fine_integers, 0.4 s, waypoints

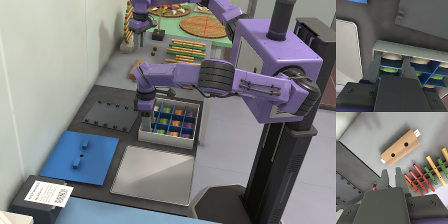R 440 -440 162, 0 0 -100, -77 -64 0, 18. L 468 -11 49, -11 5 -99, -37 -93 0, 49. Base. Camera 726 1117 926, -23 -79 -57, -97 22 9
44024,-44039,16204,28421,-13351,-8,1813,46811,-1106,4900,-30560,5881,1789,4927,0,0,0

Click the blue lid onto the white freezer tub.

44009,-44031,16214,28421,-13351,-4,1813,46781,-1061,7616,-30559,5884,1815,4927,-16,-1,3
